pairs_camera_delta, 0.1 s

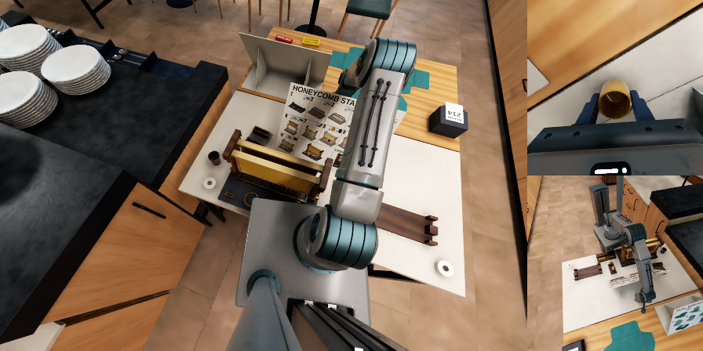R 331 -276 959, -1 41 91, 70 65 -29, 50. Base. Head 8 66. Camera 1600, 0 -41 -91

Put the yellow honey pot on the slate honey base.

position x=+0 y=-2 z=-4 grip=-8 | base forward=+0 left=+0 turn_left=+0.0 | head pan=-0.2 tilt=-0.1
